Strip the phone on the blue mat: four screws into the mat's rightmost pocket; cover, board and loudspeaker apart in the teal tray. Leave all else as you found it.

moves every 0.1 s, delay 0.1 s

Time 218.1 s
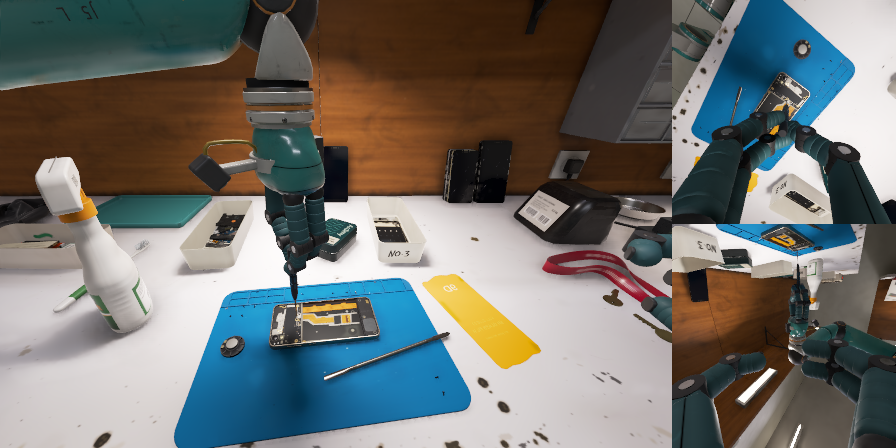C528 R553528287413500549451500413033t500474630i512525631m488524631e620518186 L487542312501600500446500584000t500509646i512493647m488502644e416491286 E499529

L498500498500555500500
L497500498500555500500
L497501498500556500500
L496500499500556500500
L496500501499555500500
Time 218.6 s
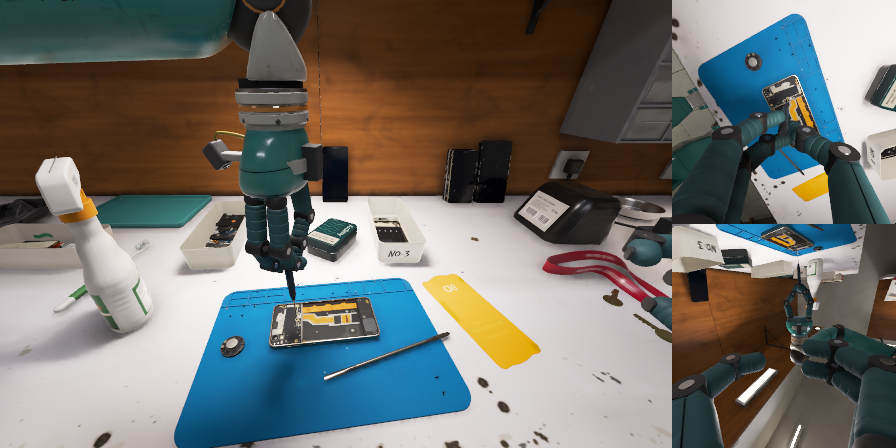C528 R553527287413500549451500413033t500474630i512525631m488524631e620518186 L486542311501600500545500589000t500509646i512493647m488502644e414486286 E499529

L497500502499555500500
L497500501500555500500
L498500501500555500500
L497500502500556500500
L498500503500556500500
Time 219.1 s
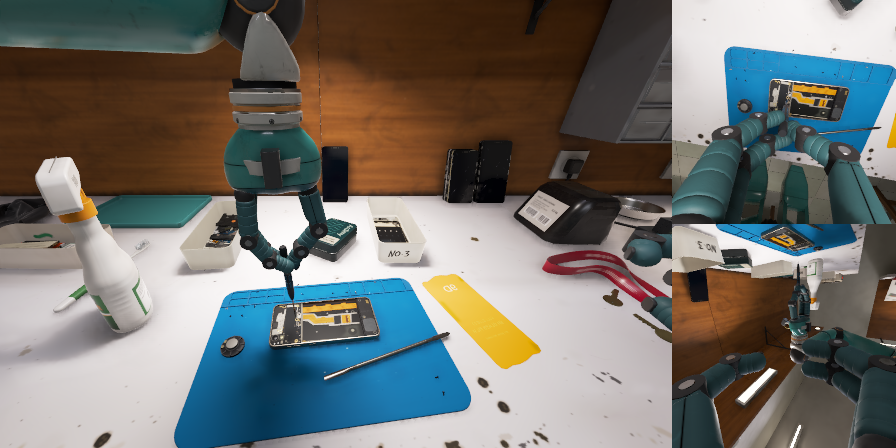C528 R553528287413500549451500413033t500474630i512525631m488524631e620518186 L484543311500600499600500507000t500509646i512493647m488502644e413482287 E499529

L499500503500555500500
L500500503500555500500
L501499504500556500500
L501500504500556500500
L502500504499555500500
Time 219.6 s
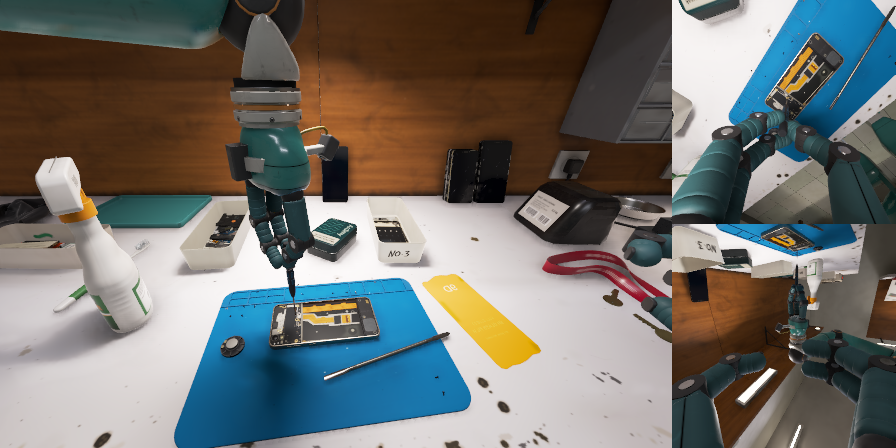C528 R553528287413500549451500413033t500474630i512525631m488524631e620518186 L484542313500600500556500417000t500509646i512493647m488502644e413478288 E499529

L502500503499555500500
L503500501500556500500
L503500501500556500500
L504500502499555500500
L504500501499555500500
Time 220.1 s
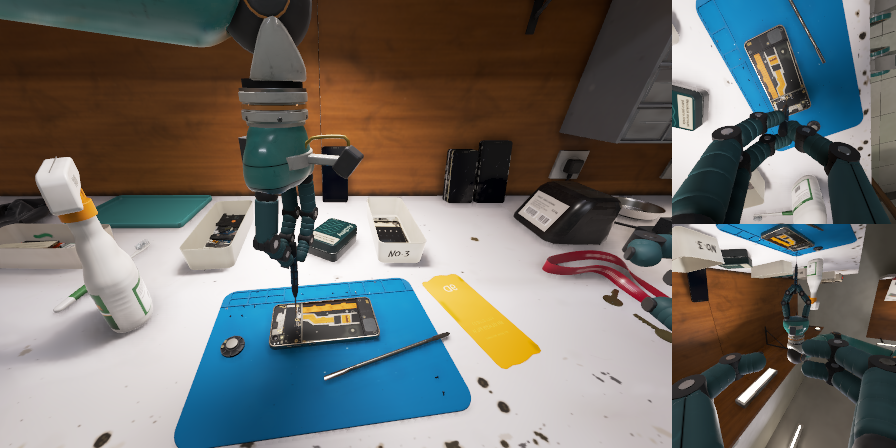C528 R553528287413500549451500413033t500474630i512525631m488524631e620518186 L485542315500600500458500409000t500509646i512493647m488502644e415476289 E499529

L503500499500552500500
L502500499500533500500
L501501500
hold
hold
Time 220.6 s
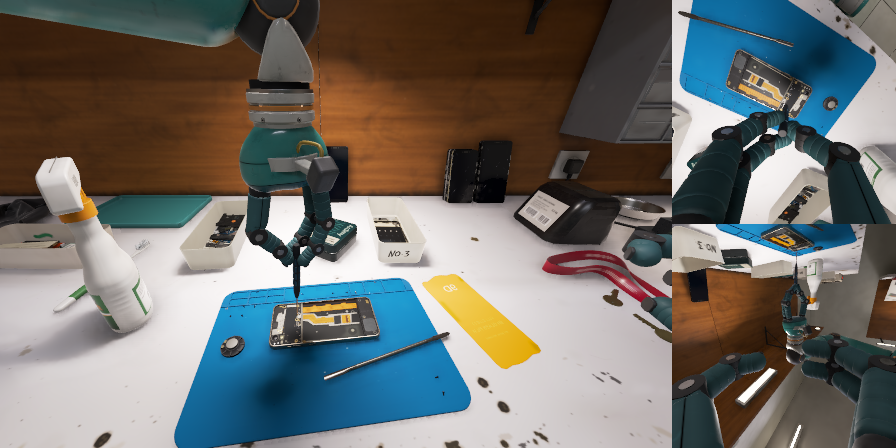C528 R553528287413500549451500413033t500474630i512525631m488524631e620518186 L486543315499600500414499449000t500509646i512493647m488502644e416475289 E499529

hold
L499501500
L499503499
L499504499
L500503500
L500502500
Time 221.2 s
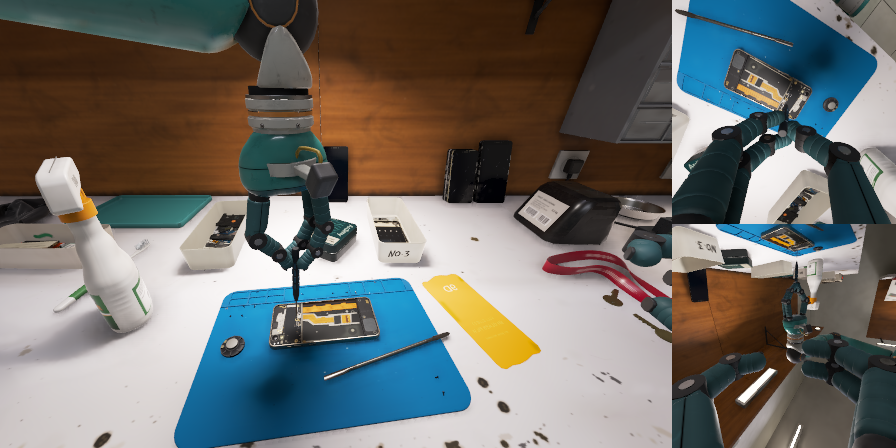C528 R553528287413500549451500413033t500474630i512525631m488524631e620518186 L486544314499600500414499449000t500509646i512493647m488502644e416475289 E499529

L500502500
L500502500
L500500500
hold
hold
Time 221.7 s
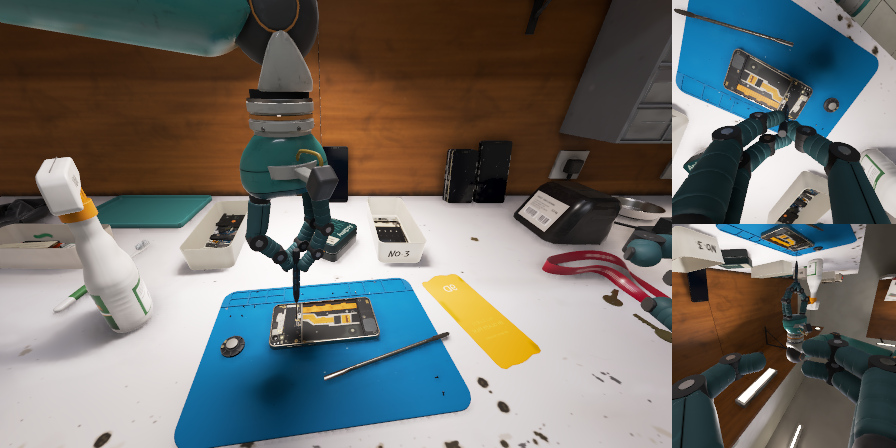C528 R553528287413500549451500413033t500474630i512525631m488524631e620518186 L486544314499600500414499449000t500509645i512493647m488502644e416476289 E499529

hold
hold
hold
hold
hold
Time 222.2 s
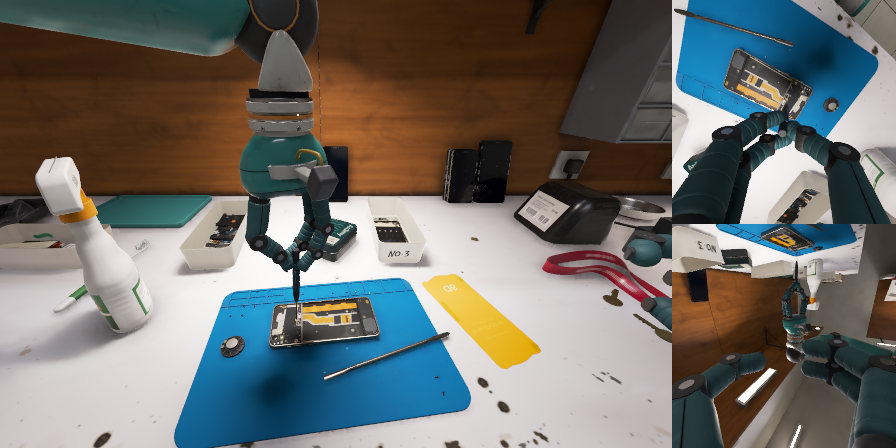C528 R553528287413500549451500413033t500474630i512525631m488524631e620518186 L486544314499600500414499449000t500509645i512493647m488502644e416475289 E499529

hold
hold
hold
hold
hold
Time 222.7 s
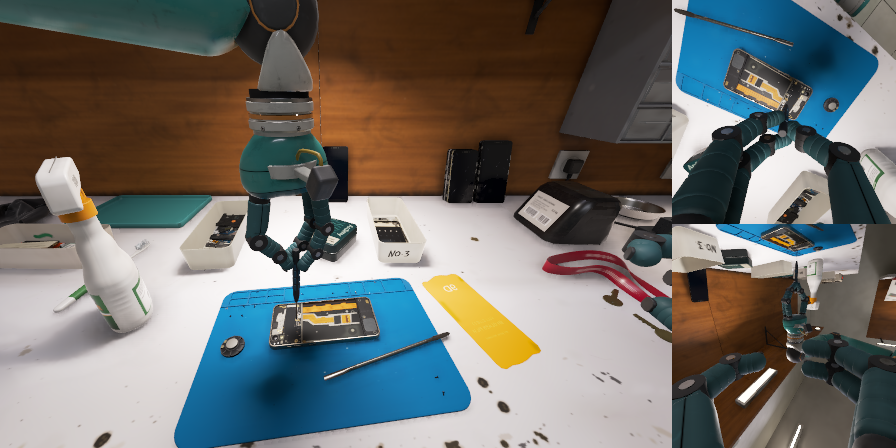C528 R553528287413500549451500413033t500474630i512525631m488524631e620518186 L486544314499600500414499449000t500509645i512493647m488502644e416475289 E499529

hold
hold
L500499500
hold
hold
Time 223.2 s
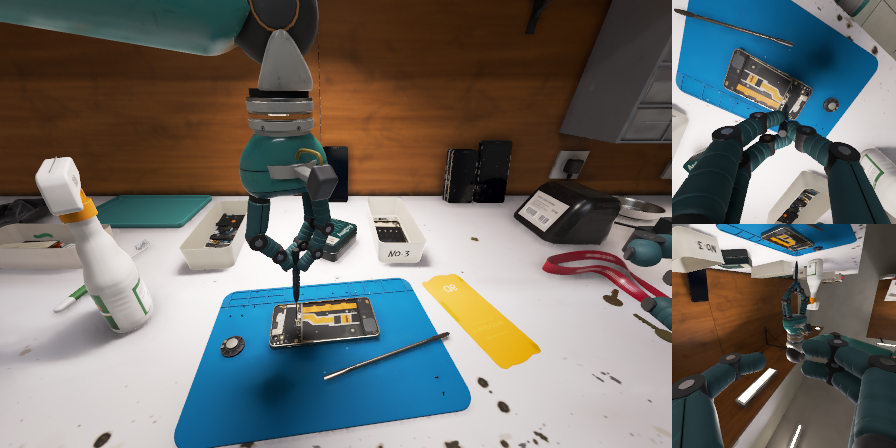C528 R553528287413500549451500413033t500474630i512525631m488524631e620518186 L486544314499600500414499449000t500509646i512493647m488502644e416475289 E499529

L500501500
L500502500
L500503500
hold
L500500500
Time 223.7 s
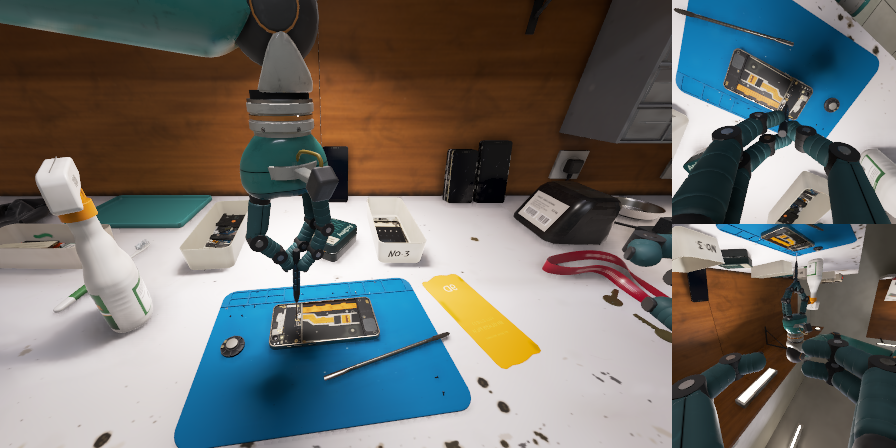C528 R553528287413500549451500413033t500474630i512525631m488524631e620518186 L486545314500600500414500449000t500509645i512493647m488502644e416476289 E499529

hold
hold
hold
hold
hold
L500500500500492500500
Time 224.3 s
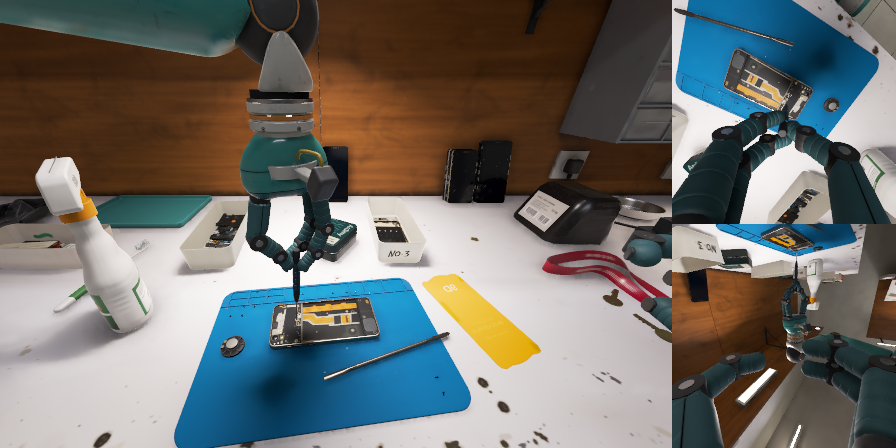C528 R553528287413500549451500413033t500474630i512525631m488524631e620518186 L486544314499600500414499449000t500509646i512493647m488502644e416476289 E499529

L499501501500477500500
L498501501500467500500
L498501500501464500500
L497502500501463500500
L497501499501463500500
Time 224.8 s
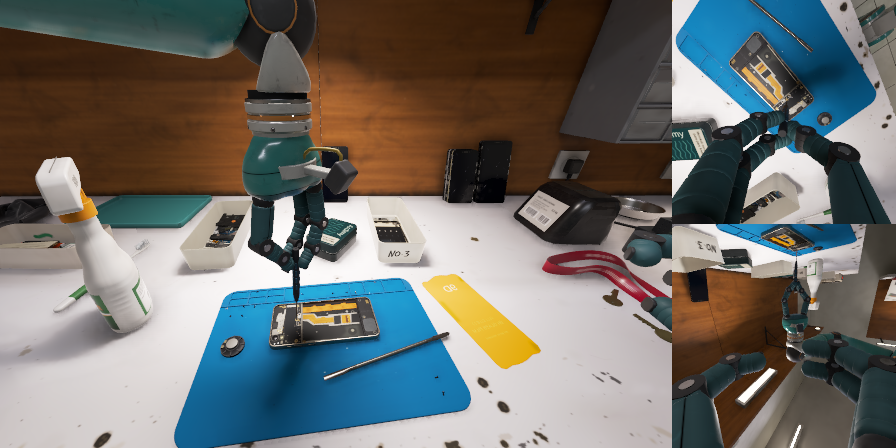C528 R553528287413500549451500413033t500474630i512525631m488524631e620518186 L486545315499600500443500418000t500509645i512493647m488502644e416476289 E499529

L498501500500463500500
L498501500500464500500
L498501499500464500500
L498501498501463500500
L498501498501463500500
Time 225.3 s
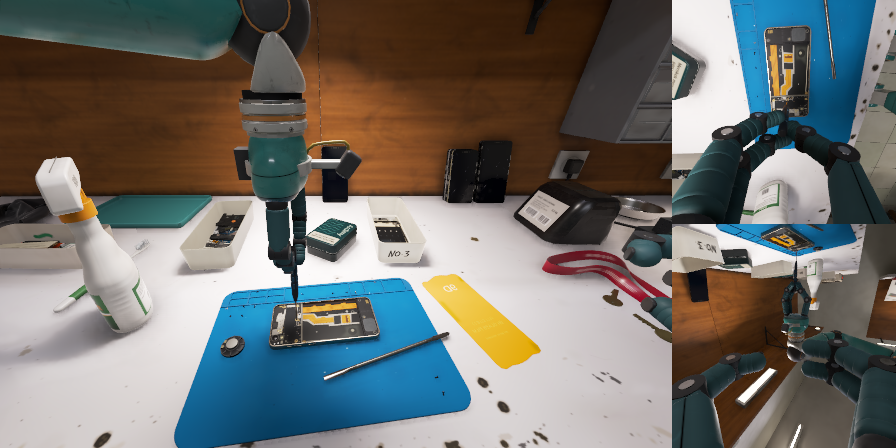C528 R553528287413500549451500413033t500474630i512525631m488524631e620518186 L484545314499600500508500400000t500509645i512493647m488502644e414478288 E499529

L498502498500463500500
L499501498500463500500
L499501498500463500500
L500501497501464500500
L500501497501464500500
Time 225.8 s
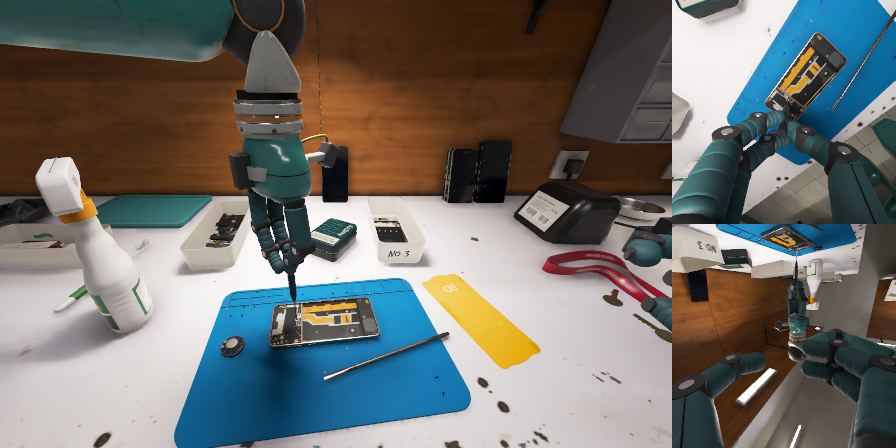C528 R553528287413500549451500413033t500474630i512525631m488524631e620518186 L484544313500600500570500429000t500509645i512493647m488502644e413480288 E499529

L500502498500463500500
L501502498500463500500
L501501498500463500500
L501501498500464500500
L501502498500464500500
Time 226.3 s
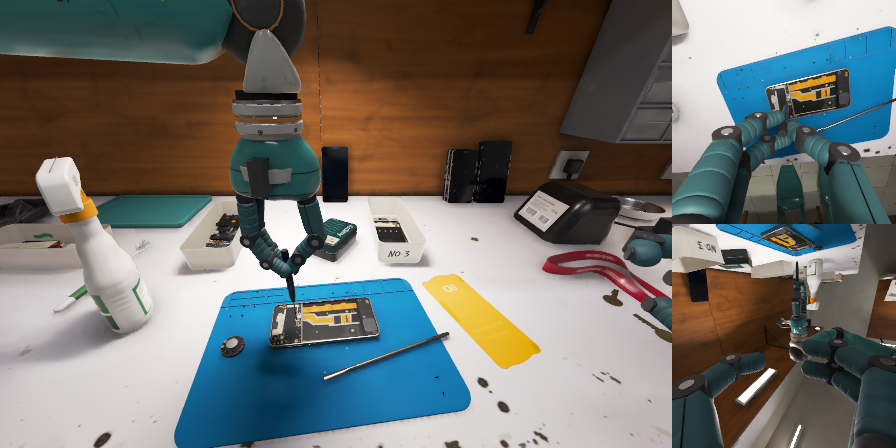C528 R553528287413500549451500413033t500474630i512525631m488524631e620518186 L484544312500600500599500490000t500509645i512493647m488502644e413483287 E499529

L502501499500463501500
L502501499500463501500
L502502498501463500500
L503501498501463500500
L502501499500464500500
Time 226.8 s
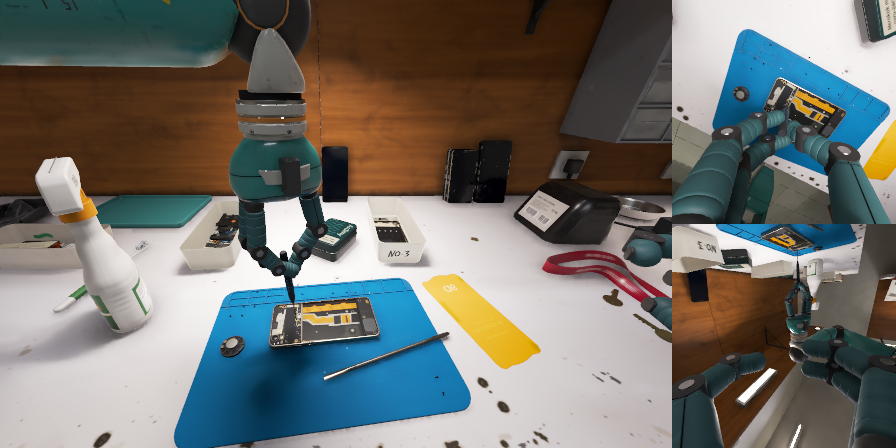C528 R553528287413500549451500413033t500474630i512525631m488524631e620518186 L485544311499600500583501556000t500509645i512493647m488502644e414485287 E499529

L502501500500464500500t500487494
L502501501500463500500
L502502501500463500500
L502501500501463500500
L502501500501463500500
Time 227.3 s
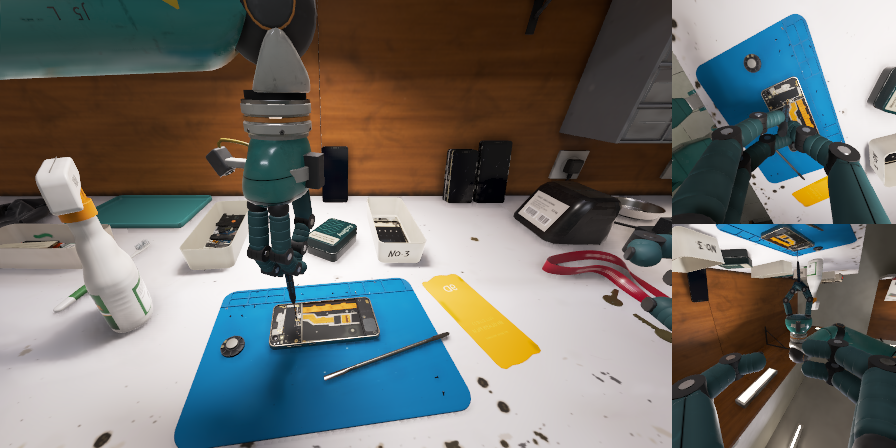C528 R553528287413500549451500413033t500474630i512525631m488524631e620518186 L486544311499600500529501596000t500509645i512493647m488502644e415488286 E499529

L503501501500464500500
L502501502500464500500
L501501503500463500500
L501501502500463500500
L501502502500463500500
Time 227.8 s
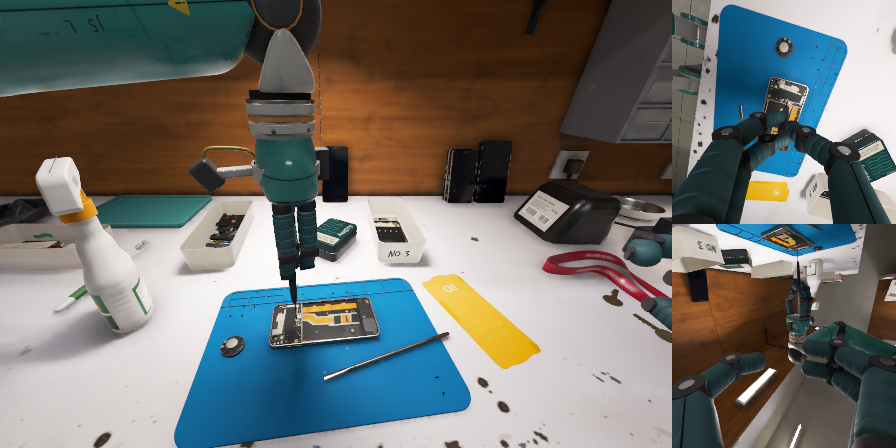C528 R553528287413500549451500413033t500474630i512525631m488524631e620518186 L487544312499600500461500592000t500509645i512493647m488502644e417492286 E499529

L501501502501463500500
L500501502501464500500
L500501502500464500500
L500501502500463500500
L500501502501463500500
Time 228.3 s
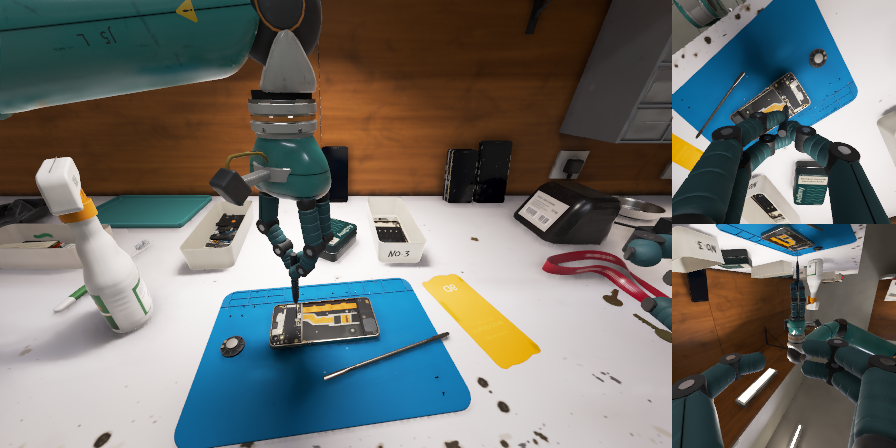C528 R553528287413500549451500413033t500474630i512525631m488524631e620518186 L487544313500600499412500547000t500509645i512493647m488502644e418495285 E499529

L499501502501463500500
L499502502500472500500
L499501501500486500500
L500501500
hold
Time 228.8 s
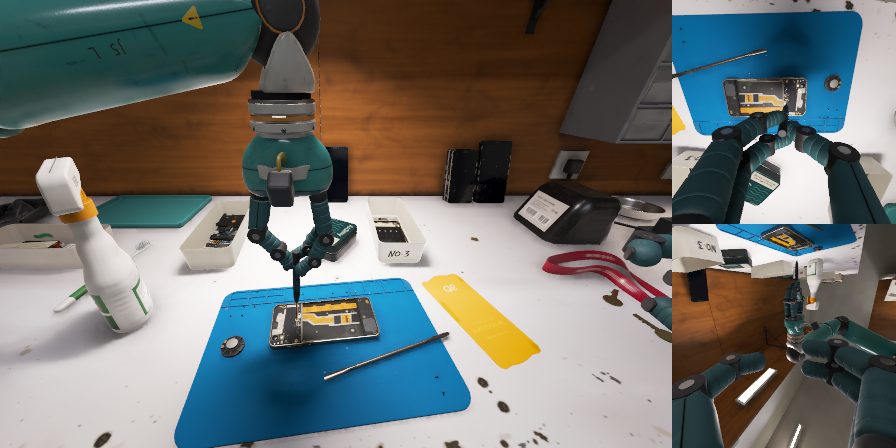C528 R553528287413500549451500413033t500474630i512525631m488524631e620518186 L487544314500600500400500495000t500509645i512493647m488502644e419499284 E499529

hold
L500497500
L500493500500505500500
L501493499500524500500
L502497497500544500500
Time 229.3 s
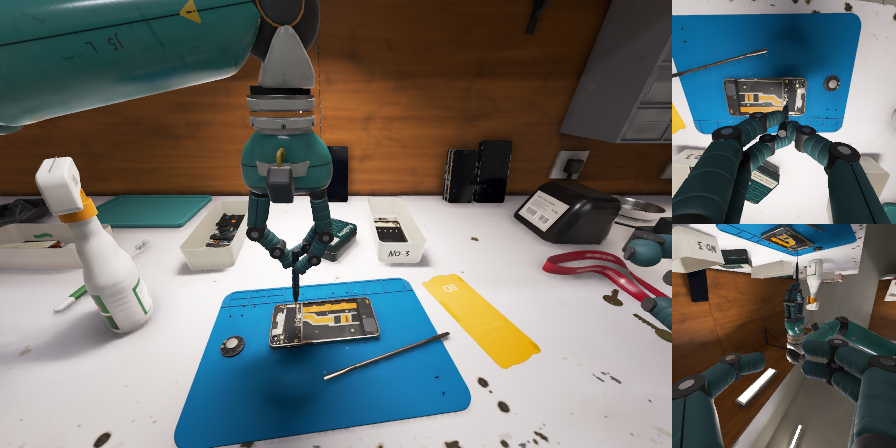C528 R553528287413500549451500413033t500474630i512525631m488524631e620518186 L487543314500600500400500497000t500509645i512493647m488502644e419498284 E499529

L501500496500554500500
L500500497500555500500
L500500498499555500500
L500500497499556500500
L498500496500556500500
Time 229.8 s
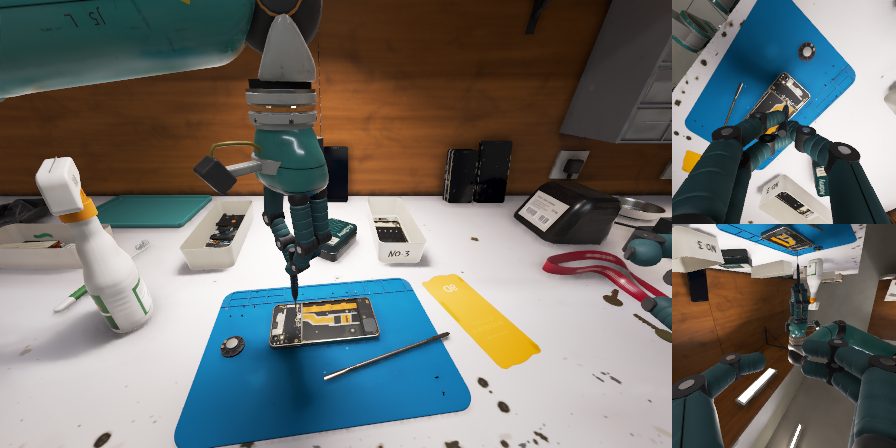C528 R553527287413500549451500413033t500474630i512525631m488524631e620518186 L487542312500600500438500579000t500509645i512493647m488502644e417492286 E499529

L498500496500555500500
L497500498500555500500
L496500498500556500500
L497500499500556500500
L496500501499555500500
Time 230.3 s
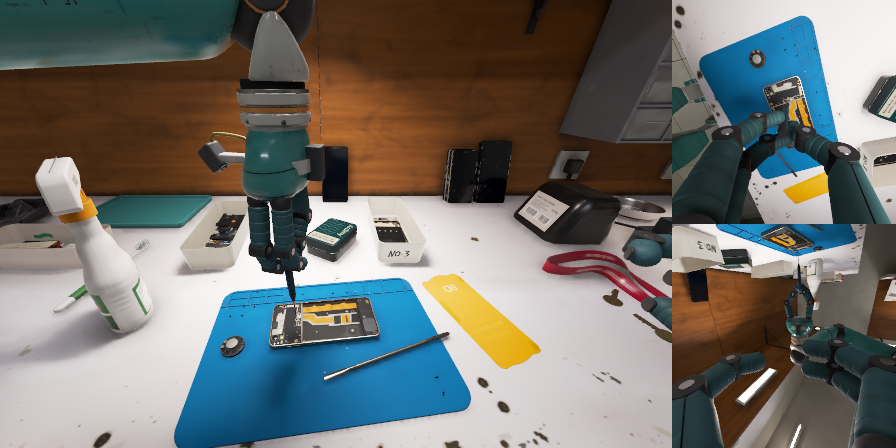C528 R553528287413500549451500413033t500474630i512525631m488524631e620518186 L486542311500600501537499593000t500509645i512493647m488502644e414487286 E499529

L497500501499555500500
L497500501500555500500
L497499502500556500500
L497500502500556500500
L498500503500555500500
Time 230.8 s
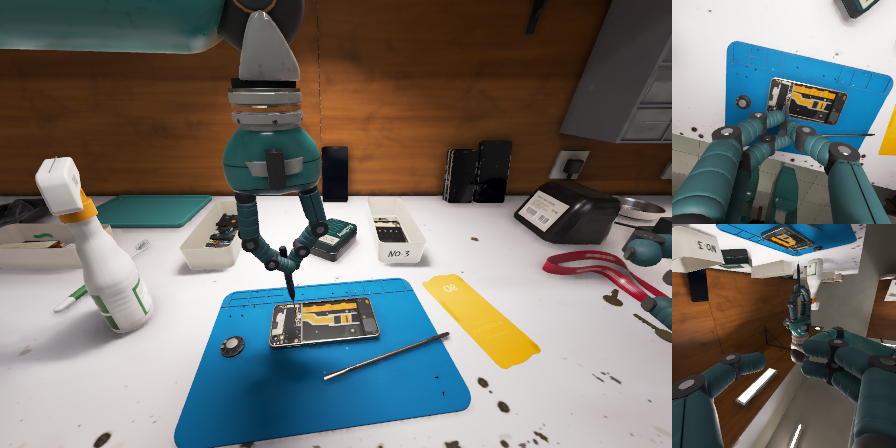C528 R553528287413500549451500413033t500474630i512525631m488524631e620518186 L484542311500600500599500516000t500509645i512493647m488502644e412482287 E499529

L499500503500555500500
L499500504499556500500
L500500505499556500500
L501499504500556500500
L501500503500555500500
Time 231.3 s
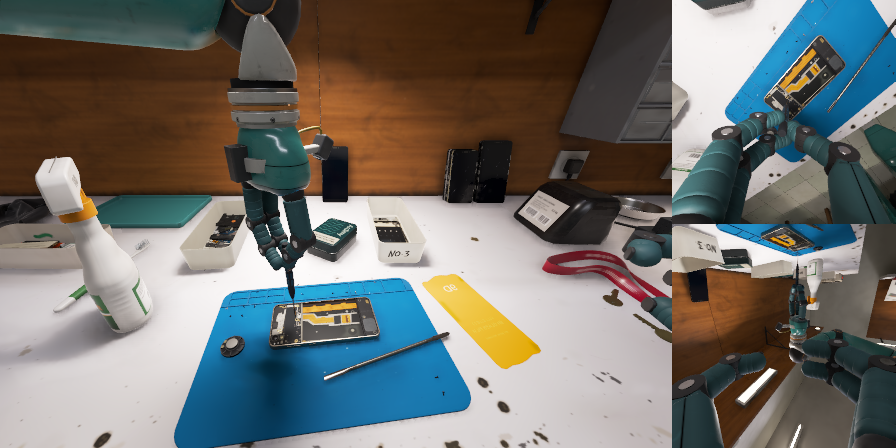C528 R553528287413500549451500413033t500474630i512525631m488524631e620518186 L483542313500600500564499423000t500509645i512493647m488502644e413479288 E499529

L502500502500555500500
L503500502500556500500
L504500502500556500500
L504500501500556500500
L503500500500556500500
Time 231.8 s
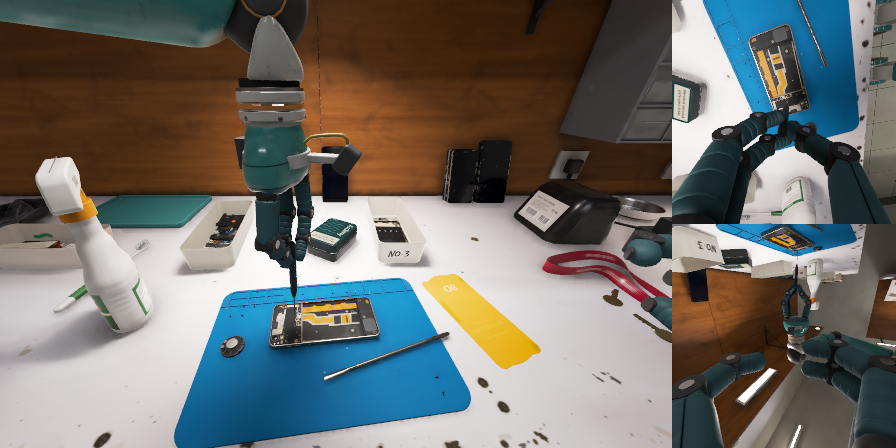C528 R553528287413500549451500413033t500474630i512525631m488524631e620518186 L485542314500600500466500406000t500509645i512493647m488502644e414476289 E499529

L503500500499552500500
L502501500499532500500
L501501500500511500500
L500501500
hold
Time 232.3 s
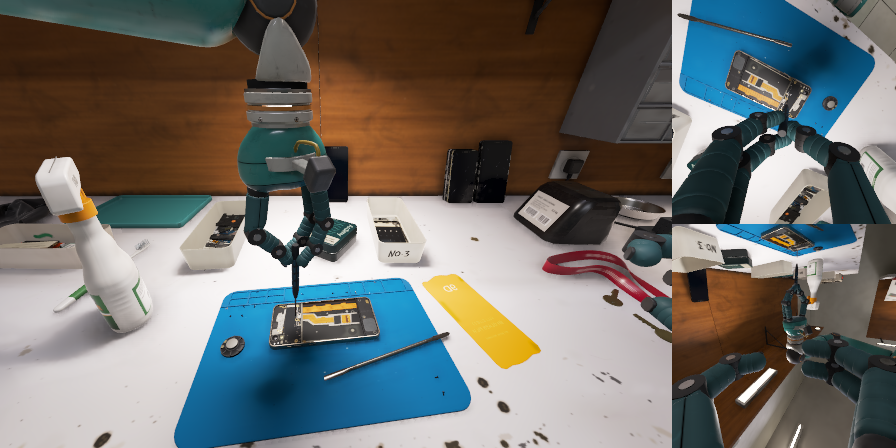C528 R553528287413500549451500413033t500474630i512525631m488524631e620518186 L486543314500600499413500451000t500509645i512493647m488502644e416475289 E499529

L500500500500500500500
hold
L500500500
L500502500
L501503500
L501503500
L500502500
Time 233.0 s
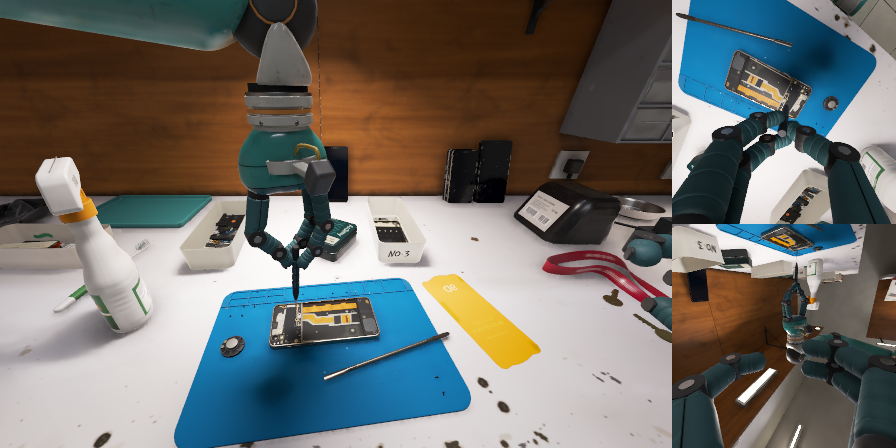C528 R553528287413500549451500413033t500474630i512525631m488524631e620518186 L486543314500600500413500451000t500509645i512493647m488502644e416475289 E499529

L500503500
hold
L500502500
L500500500
hold
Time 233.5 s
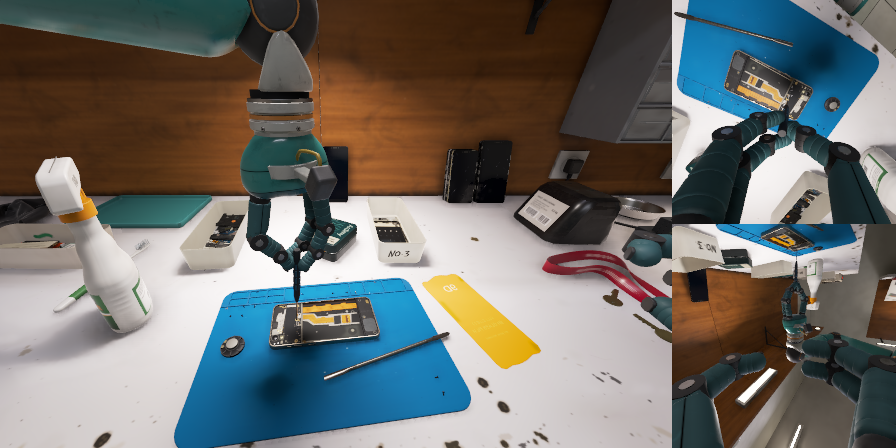C528 R553528287413500549451500413033t500474630i512525631m488524631e620518186 L486544315500600500413500451000t500509645i512493647m488502644e416476289 E499529

hold
hold
hold
hold
hold
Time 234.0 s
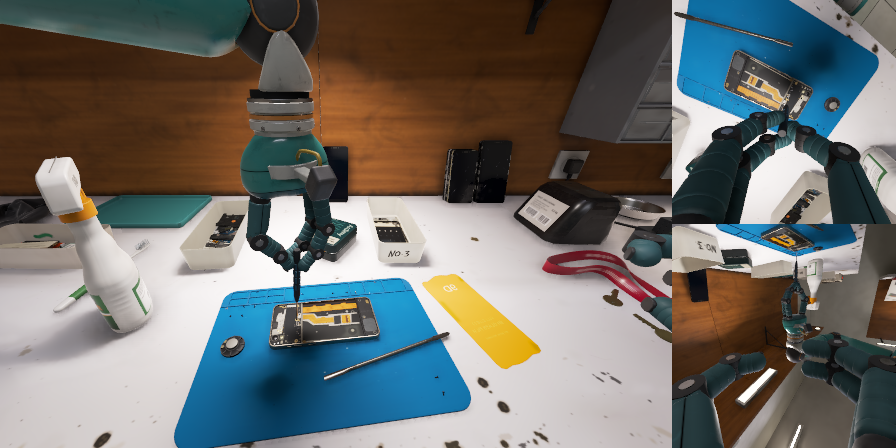C528 R553528287413500549451500413033t500474630i512525631m488524631e620518186 L486544314500600500413500451000t500509645i512493647m488502644e416476289 E499529

hold
hold
hold
hold
hold
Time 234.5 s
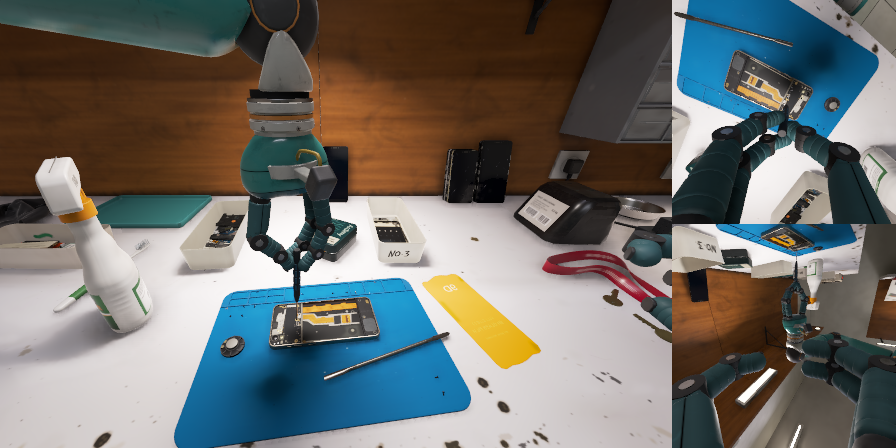C528 R553528287413500549451500413033t500474630i512525631m488524631e620518186 L486544314500600500413500451000t500509645i512493647m488502644e416476289 E499529

hold
L500500500500498500500
L499501500500485500500
L498501501500472500500
L497502501500466500500
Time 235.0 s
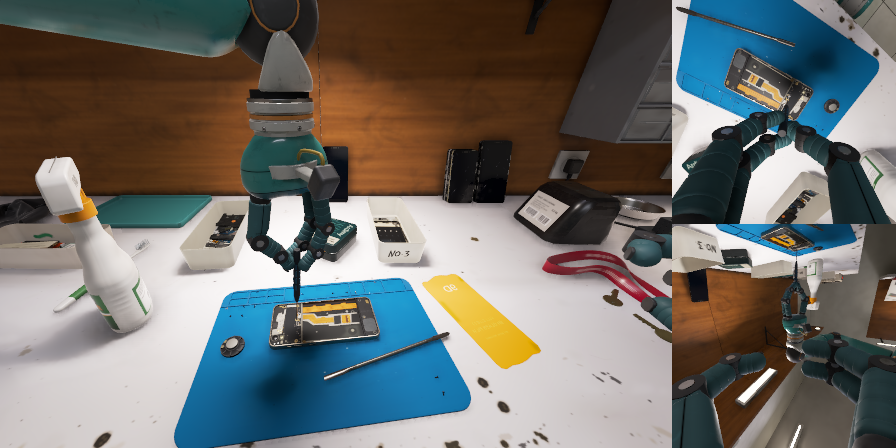C528 R553528287413500549451500413033t500474630i512525631m488524631e620518186 L486544314500600500418500443000t500509645i512493647m488502644e416476289 E499529

L497502501500465500500
L498501499501465500500
L499501499501465501500
L498502500500465501500
L497502499500465500500
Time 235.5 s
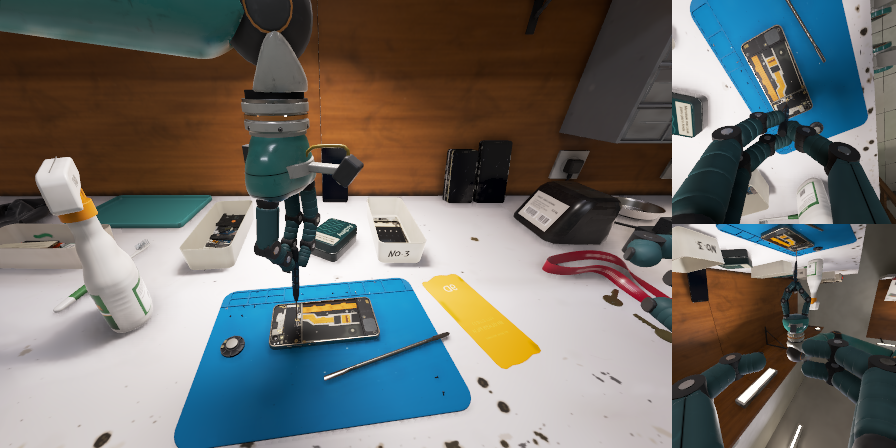C528 R553528287413500549451500413033t500474630i512525631m488524631e620518186 L485544315500600500469500405000t500509645i512493647m488502644e415477289 E499529

L497501499500464500500
L498501499500464500500
L498502499500465500500
L498501498500465500500
L498501498500465500500
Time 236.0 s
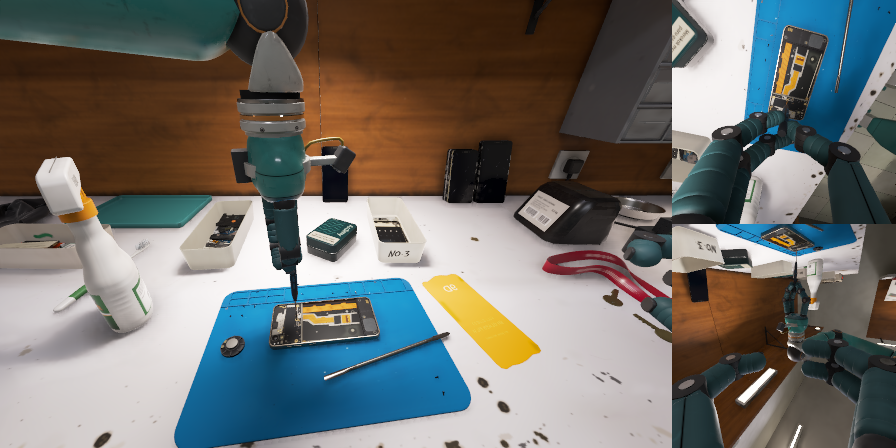C528 R553528287413500549451500413033t500474630i512525631m488524631e620518186 L484544314500600500534500406000t500509645i512493647m488502644e414479288 E499529

L500501498500465501500
L500501498500465501500
L500502497501465500500
L499501497501465500500
L500501497500465500500
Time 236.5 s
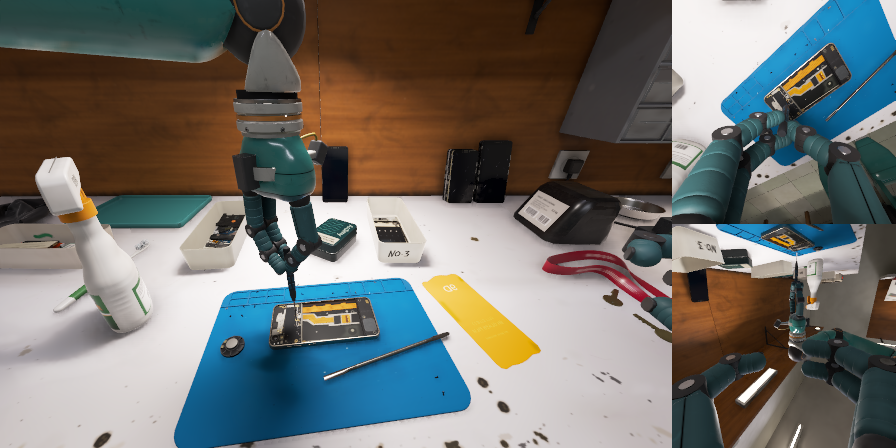C528 R553528287413500549451500413033t500474630i512525631m488524631e620518186 L484544313500600500585500447000t500509645i512493647m488502644e413481287 E499529

L501502498500465500500
L501501498500465500500
L500501498500465500500
L501502498500465500500
L502501498500465500500
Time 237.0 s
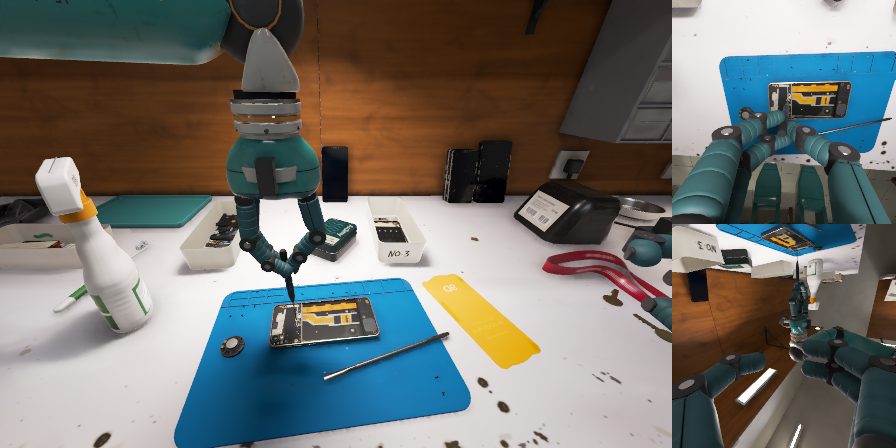C528 R553528287413500549451500413033t500474630i512525631m488524631e620518186 L484544312500600500599500510000t500509645i512493647m488502644e413483287 E499529

L502501498500465501500
L502501499500465501500
L502501500500465500500
L502502500500465500500
L502502499500465500500
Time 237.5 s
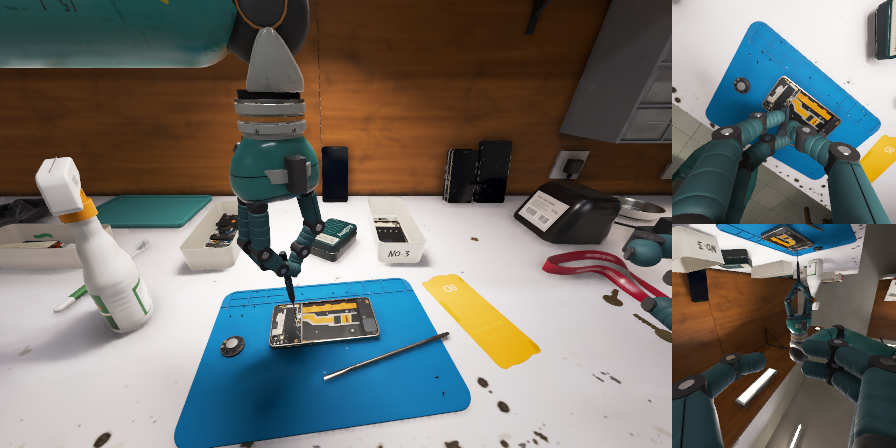C528 R553528287413500549451500413033t500474630i512525631m488524631e620518186 L485544312500600500572500569000t500509645i512493647m488502644e414486286 E499529

L502501499500465500500
L502501500500465500500
L502502500501464500500
L503501500501464501500
L502501501500465500500
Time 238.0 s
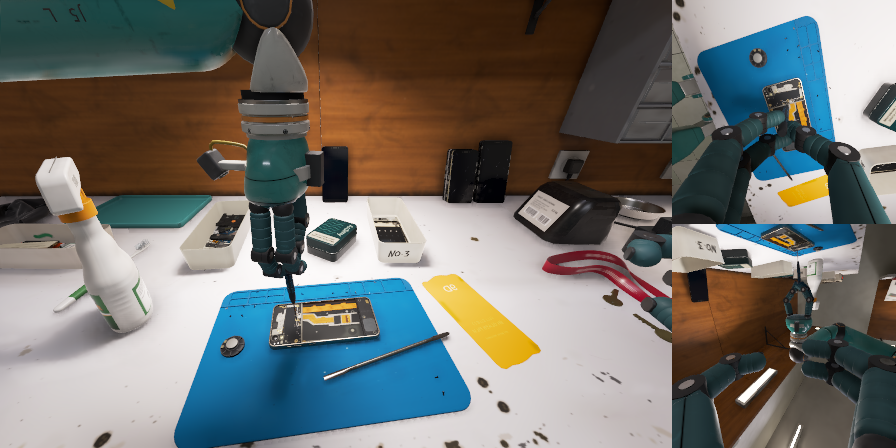C528 R553528287413500549451500413033t500474630i512525631m488524631e620518186 L486544311500600500514500599000t500509645i512493647m488502644e415489286 E499529

L502502502500465500500
L501501502500465500500
L501501502500465500500
L501501502500465500500
L501501502500465500500
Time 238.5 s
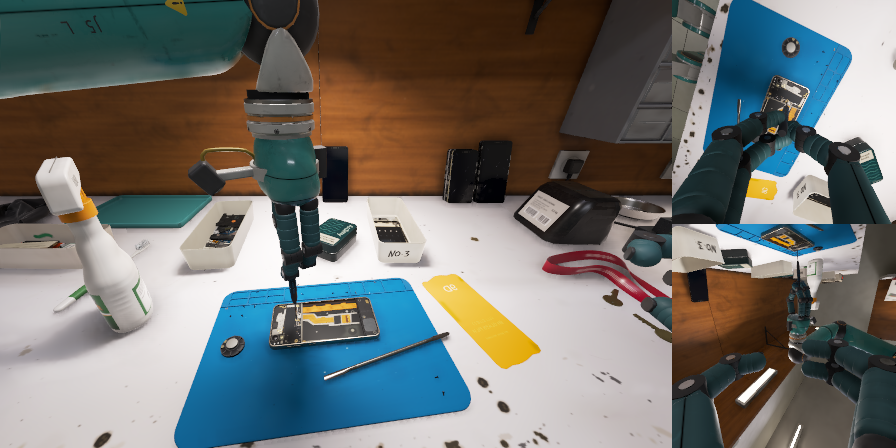C528 R553528287413500549451500413033t500474630i512525631m488524631e620518186 L487544312500600500450500587000t500509645i512493647m488502644e417492285 E499529

L501501502500465500500
L501501501501465500500
L501502501501465501500
L500501502500465501500
L499501503500465500500
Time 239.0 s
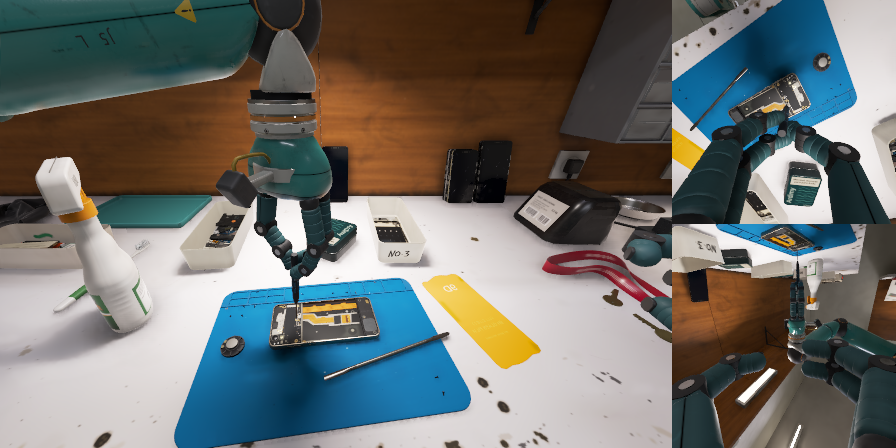C528 R553527287413500549451500413033t500474630i512525631m488524631e620518186 L487544313500600500408500538000t500509645i512493647m488502644e418496285 E499529

L499502503500467500500
L499502501500479500500
L500501500
hold
hold
